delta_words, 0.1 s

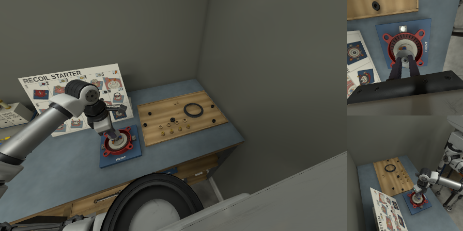R -265 455 287, 0 100 1, 44 1 -90, 19. Base. Camera 571, 0 76 65, 100 0 0

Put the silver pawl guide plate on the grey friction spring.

R left 1 down 5 close 11 B500500500
